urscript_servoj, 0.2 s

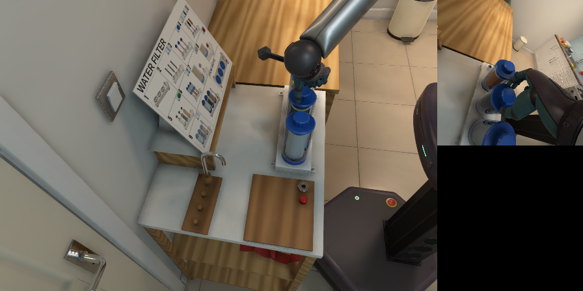R joints 48 52 67 111 108 -93 -21, 431 -99 220, -1 0 -100, -32 -95 0, 55, tips 15 12 125, 24 81 126, 6 82 125, -10 41 66, -21 39 59. Torso joints 799. Base. Camera 484 546 868, 19 -54 -82, -98 -20 -9
servoj([0.8327, 0.9113, 1.1622, 1.9453, 1.8777, -1.6261, -0.3726])
rq_move(110)
set_thumb([0.015, 0.012, 0.125])
set_index([0.024, 0.081, 0.126])
set_middle([0.006, 0.082, 0.125])
set_ring([-0.010, 0.041, 0.066])
set_little([-0.021, 0.039, 0.059])
set_torso([0.799])
set_base([0.000, 0.000, 0.0000])

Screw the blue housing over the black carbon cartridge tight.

servoj([0.9688, 0.8552, 1.2484, 2.1505, 1.6095, -1.4394, -0.7130])
rq_move(111)
set_index([0.024, 0.082, 0.126])
set_middle([0.006, 0.083, 0.125])
set_ring([-0.010, 0.040, 0.066])
set_little([-0.021, 0.039, 0.060])
set_base([0.000, 0.000, 0.0001])
